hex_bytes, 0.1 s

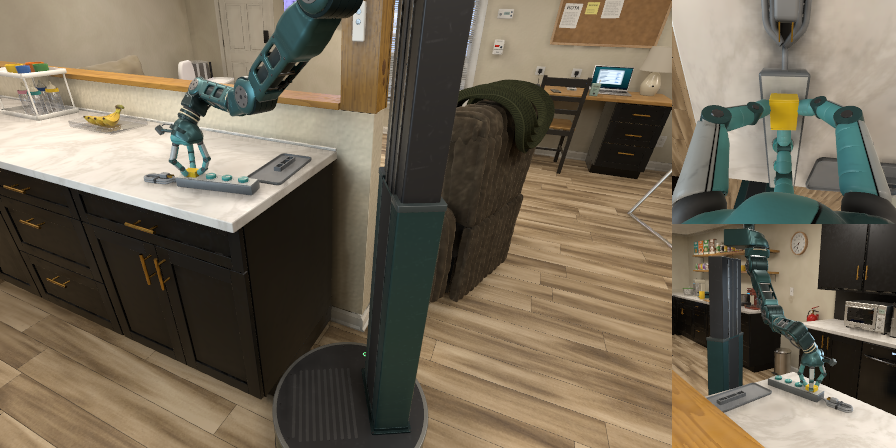R -447 439 1110, -2 100 0, 67 2 74, 31, tips 0 -25 151, 21 12 150, -20 11 150. Base. Camera 491, 1 49 87, 100 -1 0

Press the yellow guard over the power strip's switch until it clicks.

81E7F779280980D7FFE3C800800800800800800800800800800800800
